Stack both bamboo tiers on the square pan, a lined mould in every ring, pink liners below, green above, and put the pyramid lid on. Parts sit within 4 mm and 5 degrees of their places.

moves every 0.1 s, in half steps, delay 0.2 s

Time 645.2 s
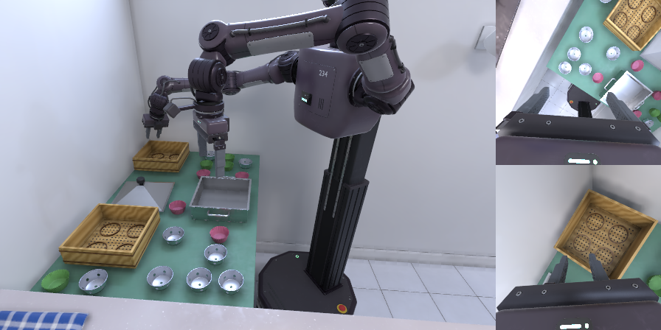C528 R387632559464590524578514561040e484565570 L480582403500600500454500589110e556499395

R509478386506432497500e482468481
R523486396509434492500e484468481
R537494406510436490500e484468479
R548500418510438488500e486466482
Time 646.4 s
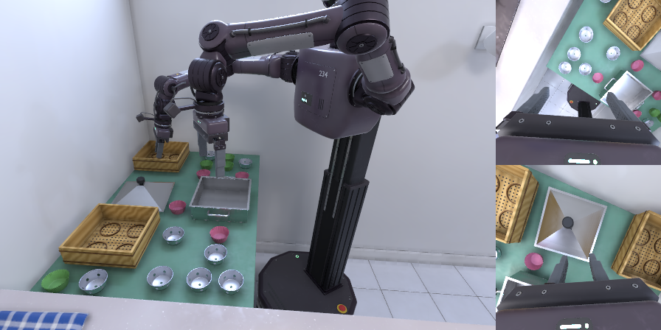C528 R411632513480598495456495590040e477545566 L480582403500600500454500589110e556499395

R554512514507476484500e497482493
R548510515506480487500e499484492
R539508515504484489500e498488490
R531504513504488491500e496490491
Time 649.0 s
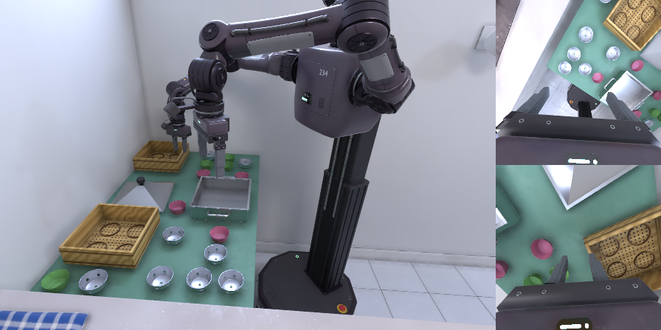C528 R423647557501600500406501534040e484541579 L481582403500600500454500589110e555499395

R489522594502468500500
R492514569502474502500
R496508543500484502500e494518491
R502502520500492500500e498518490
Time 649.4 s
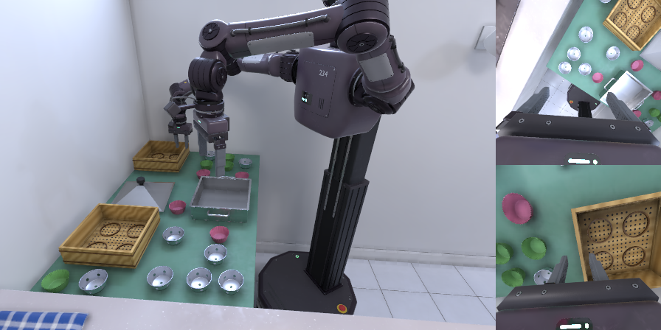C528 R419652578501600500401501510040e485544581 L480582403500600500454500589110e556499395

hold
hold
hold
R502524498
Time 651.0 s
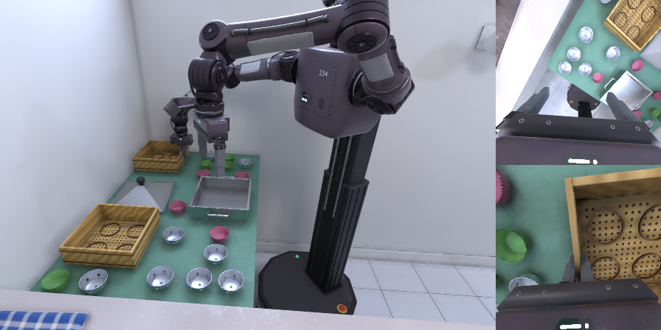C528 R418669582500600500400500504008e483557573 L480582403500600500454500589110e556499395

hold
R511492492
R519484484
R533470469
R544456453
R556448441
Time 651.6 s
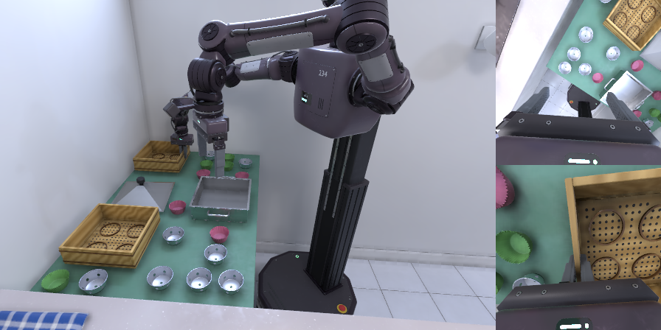C528 R421668580502600500400502505008e485553578 L480582403500600500454500589110e556499395

R563450433
R564454431498500502500e529474537
R564458431e524480528
R564458431e521486523
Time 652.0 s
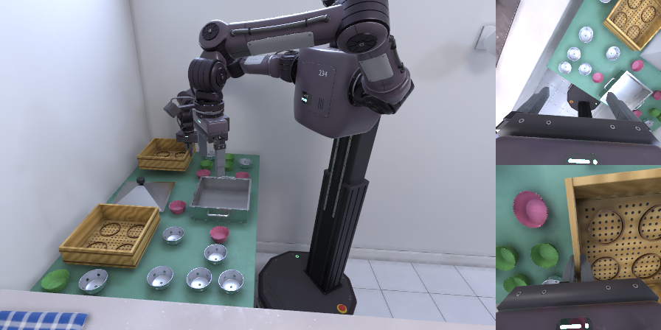C528 R432659569501600501400501505008e491547588 L481582403500600500454500589110e556499395

R564458431e513488516
R566462431e510492510
R568470428
R570478426
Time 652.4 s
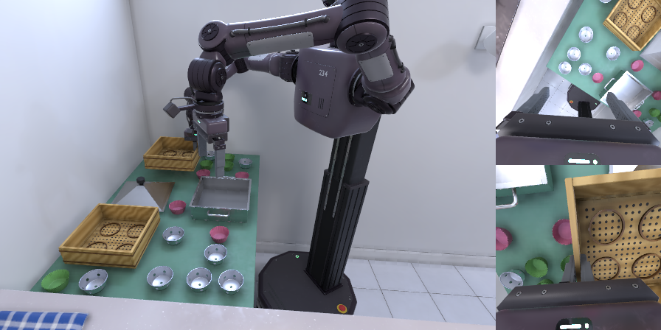C528 R445651554501600500400501505008e496543594 L480582403500600500454500589110e555499395

R572488426
R570494426
R570496426
R572494426
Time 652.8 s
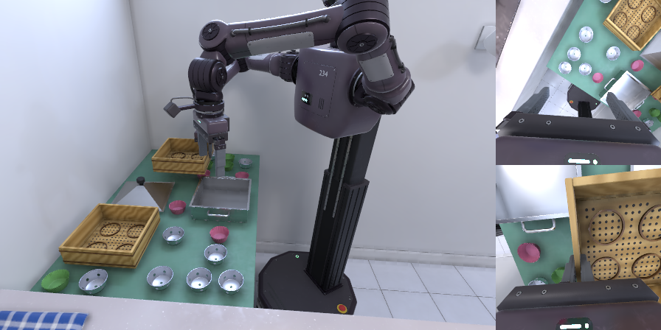C528 R461646538501600501400501505008e496543593 L481582403500600500454500589110e555499395

R572494428e464500460
R572496428
R570494426498500502500
R572494426
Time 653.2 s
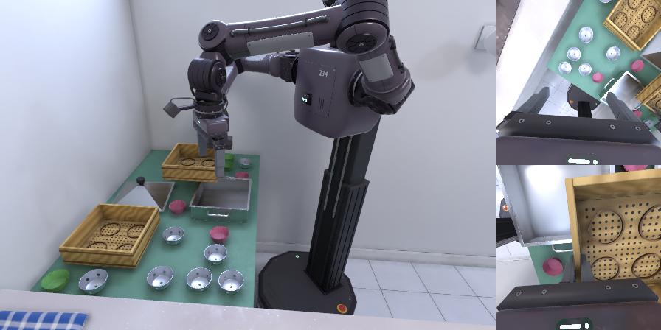C528 R478646520501600501400501505008e487545584 L480582403500600500454500589110e555499395

R572496428
R570496426
R570496428
R563504433499498504500e472516406
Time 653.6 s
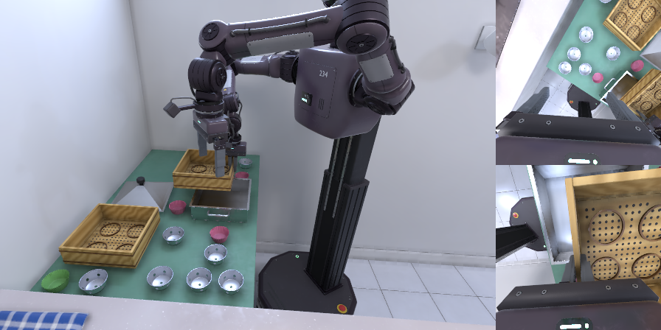C528 R493646504501600500400501506008e479548568 L480582403500600500454500589110e555499395

R555512445e482518414
R540512462e490516437
R524508477
hold
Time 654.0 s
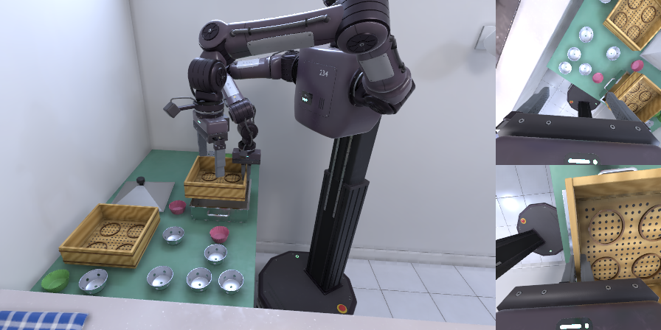C528 R505647492500600500400500505008e475551553 L480582403500600500454500589110e555499395

R502496500
hold
hold
hold
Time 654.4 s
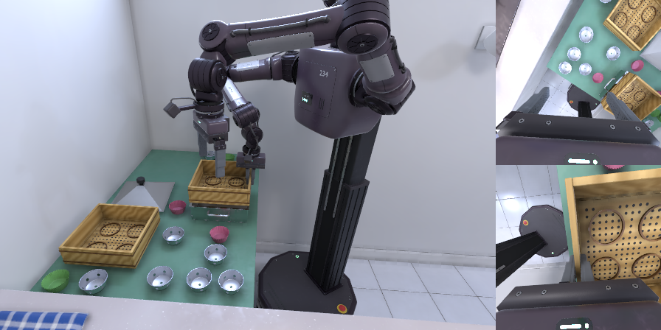C528 R508649489501600500400501505008e474553548 L481582403500600500454500589110e555499395

R502496500501502504500
R500502502
R499512504501498504500
R499516504
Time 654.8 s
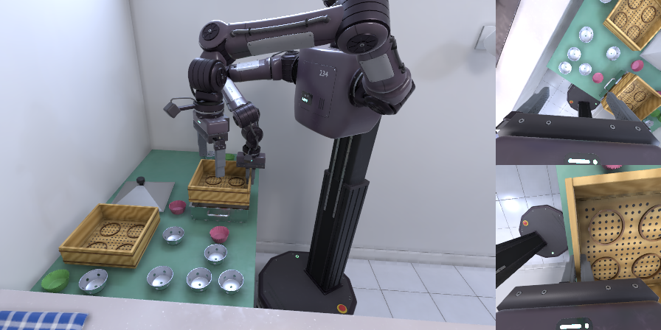C528 R508649489500600500400500506008e474553548 L481582403500600500454500589110e555499395

R500514502501500504500
R502510500
R502504500
R502500500
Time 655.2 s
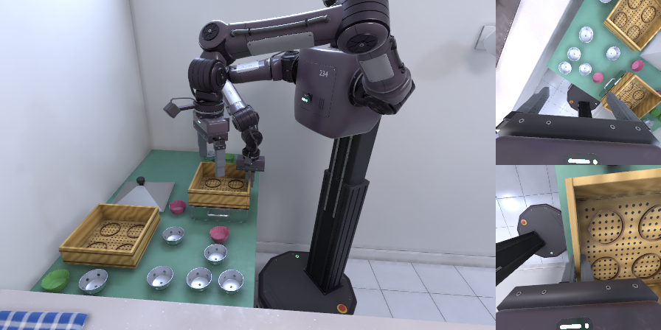C528 R508653489500600500400500505008e475555548 L480582403500600500454500589110e555499395

R502500500
R502500500
hold
hold
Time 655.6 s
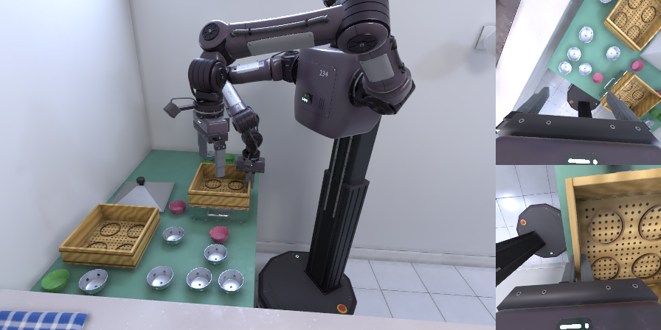C528 R508654489500600501400500505008e475556547 L481582403500600500454500589110e555499395

R502498502
R502502502500500500524
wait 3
R502500502
R502498502
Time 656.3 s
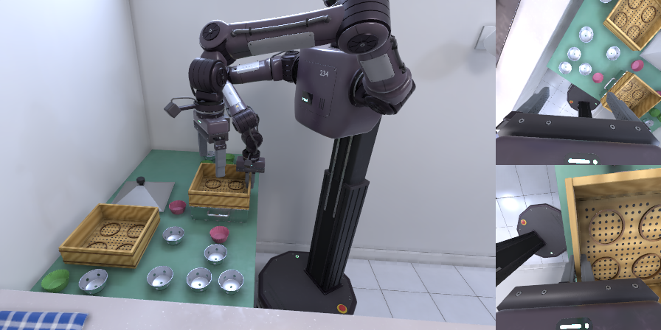C528 R508654489500600501400500505023e475556547 L481582403500600500454500589110e555499395

hold
hold
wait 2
R500500502
hold
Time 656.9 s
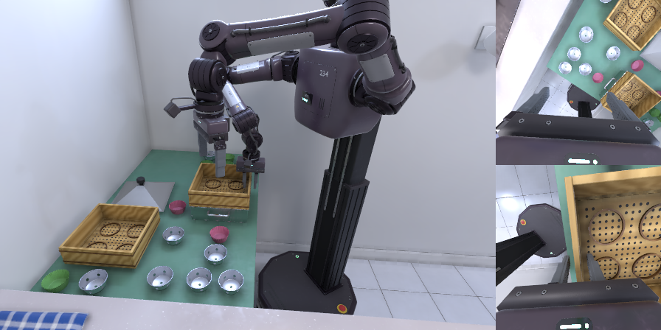C528 R508654489500600501400500505032e475556548 L481582403500600500454500589110e555499395

hold
hold
R502482502
R502462502
R498436502e493452503
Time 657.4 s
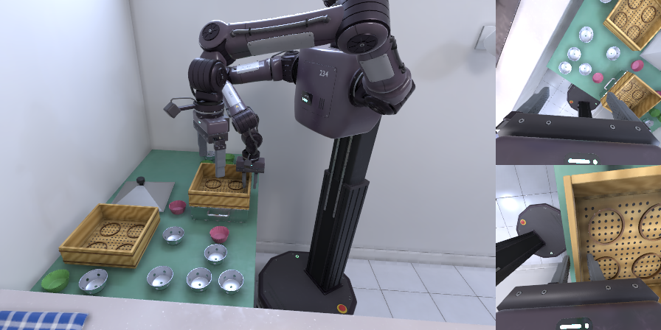C528 R508654489500600501400500505032e475556548 L481582403500600500454500589110e555499395

R491418508500504500493e491416506
R470428524502512500500e498424533
R450454546504520499500e511448561
R434482563506528499500e518464576
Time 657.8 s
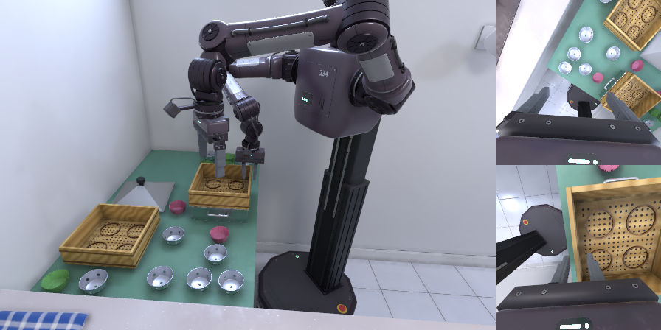C528 R506639491500600501400500507032e474542552 L481582403500600500454500589110e555499395

R426500573506530499500e524480575
R425508577506532499500e528494576
R429508578506532499500
R434508582506530499500
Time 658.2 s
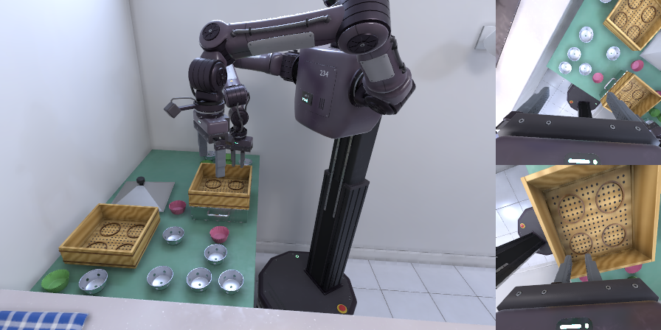C528 R490636505502600504404500528025e479536570 L481582403500600500454500589110e555499395

R439510585506530499500
R443514586506530499500
R447518587506530497500
R451524588506530497500
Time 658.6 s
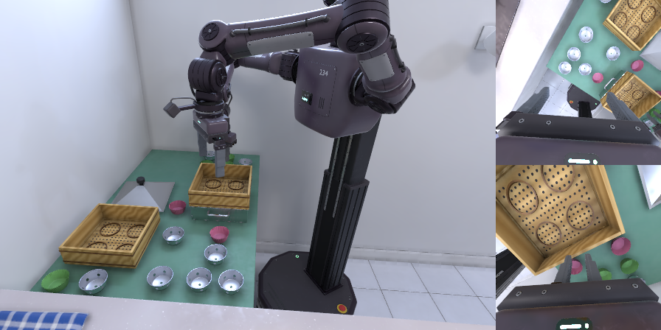C528 R475639523505600507413500550025e487538584 L481582403500600500454500589110e555499395

R456528590506530497500
R460530591506530497500
R464530592506530497500
R469530593506530497500
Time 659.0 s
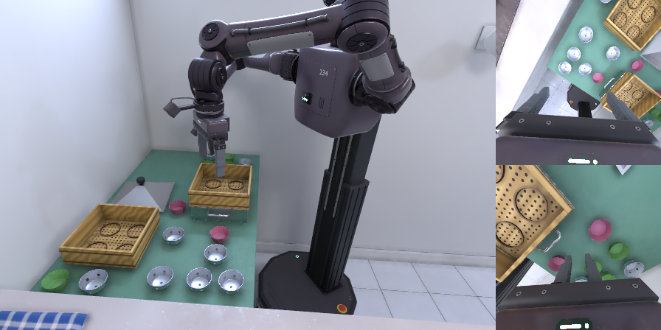C528 R465644540509599509425501566025e492540590 L480582403500600500454500589110e555499395

R473530595504530497500
R479528595504530497500
R482528597504530497500
R486530598503530495500
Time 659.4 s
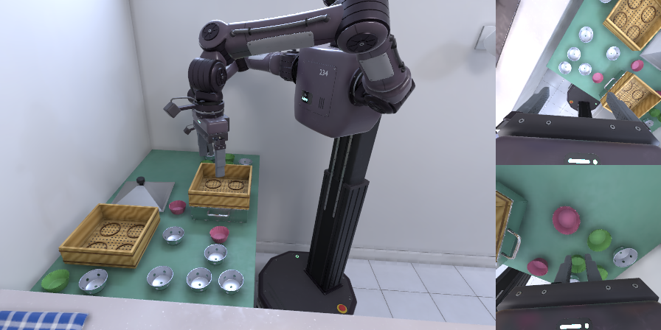C528 R458651561515598510443501582025e496542594 L480582403500600500454500589110e555499395

R490530598503528495500
R491528595503528495500
R494526589504526497500
R500518567502520498500
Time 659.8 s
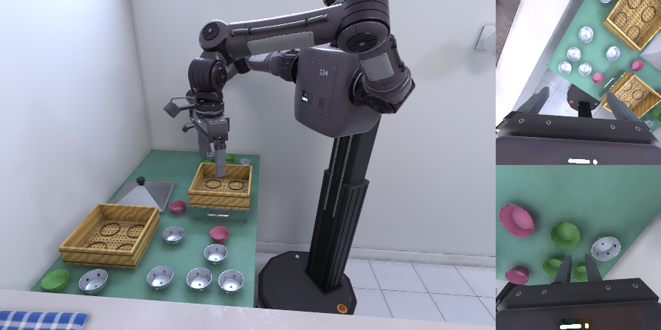C528 R453659586521597507465500594025e496546593 L480582403500600500454500589110e555499395

R502510542502514498500
R504504520
hold
hold
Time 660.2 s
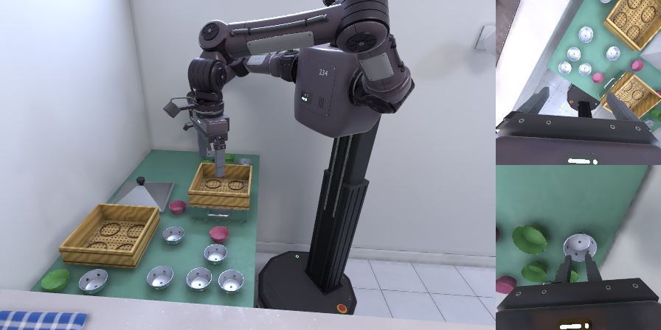C528 R452663599525597505479500598025e494548592 L480582403500600500454500589110e555499395

hold
hold
hold
hold
R504496497
